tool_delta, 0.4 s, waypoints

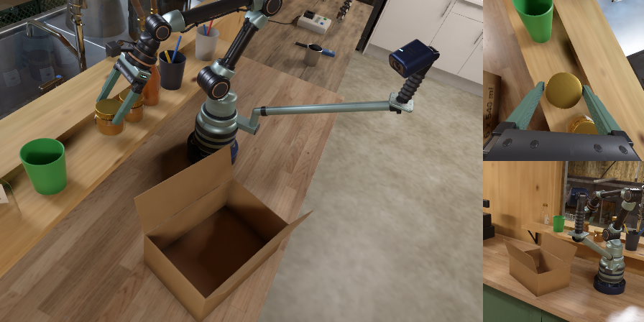R -217 577 717, -43 85 -29, -64 -6 77, 73. Camera 1762, 14 69 71, 98 -20 0

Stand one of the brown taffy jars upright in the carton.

R552364475523504463495
